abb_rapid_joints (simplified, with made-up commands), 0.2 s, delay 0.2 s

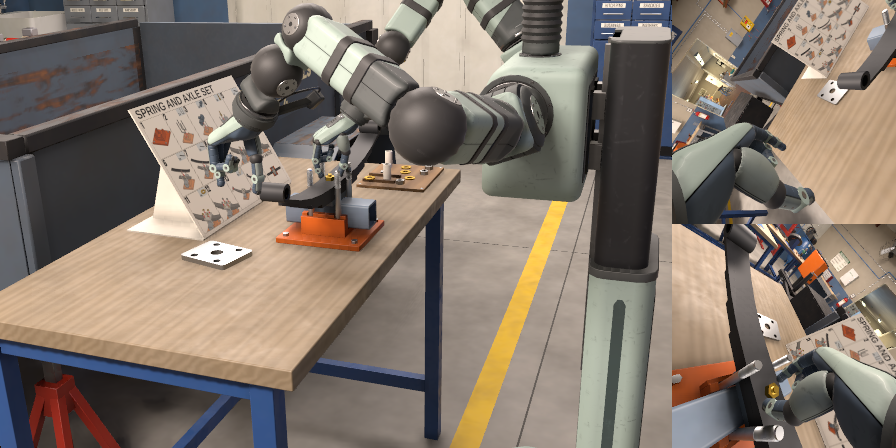R joints 146 11 29 125 13 12 -20, 463 -59 933, 2 1 -100, 87 49 3, 15, tips 12 20 104, 14 58 105, 5 37 59, -8 34 53. L joints 159 80 52 112 77 -10 -71, 437 377 1041, 1 0 -100, -97 26 -1, 39, tips 12 -4 104, 12 -75 106, 5 -36 62, -8 -33 55. Torso joints 679. Base. Camera -121 1406 1388, 34 -88 -34, -93 -35 -3
T_ROB_R: MoveAbsJ [145.6,11.2,28.9,125.3,13.1,11.5,-20.5], v10, fine, tool0;
T_ROB_R: g_MoveTo 14.9;
T_ROB_R: Set_thumb [12.1,20.1,104.3];
T_ROB_R: Set_index [14.0,58.0,105.1];
T_ROB_R: Set_middle [5.1,37.2,58.8];
T_ROB_R: Set_ring [-8.1,33.7,52.5];
T_ROB_L: MoveAbsJ [159.1,80.2,51.6,112.4,77.5,-10.3,-71.1], v10, fine, tool0;
T_ROB_L: g_MoveTo 39.1;
T_ROB_L: Set_thumb [12.3,-4.0,104.3];
T_ROB_L: Set_index [12.1,-75.0,105.6];
T_ROB_L: Set_middle [5.4,-36.5,62.2];
T_ROB_L: Set_ring [-8.1,-33.5,55.4];
Set_torso [679.0];
Set_base [0.0,0.0,0.0];

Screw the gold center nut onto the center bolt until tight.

T_ROB_R: MoveAbsJ [137.3,18.1,21.4,107.6,-11.9,-25.9,-73.5], v400, fine, tool0;
T_ROB_R: g_MoveTo 14.7;
T_ROB_R: Set_thumb [12.2,20.0,104.3];
T_ROB_R: Set_index [12.7,57.9,105.3];
T_ROB_R: Set_middle [5.2,36.2,61.8];
T_ROB_R: Set_ring [-8.1,34.0,55.0];
T_ROB_L: MoveAbsJ [159.1,80.4,51.5,112.2,77.5,-10.2,-71.4], v20, fine, tool0;
T_ROB_L: g_MoveTo 39.2;
T_ROB_L: Set_thumb [12.2,-4.1,104.3];
T_ROB_L: Set_middle [5.4,-36.2,62.6];
T_ROB_L: Set_ring [-8.2,-33.5,55.5];
Set_base [0.0,0.1,0.0];
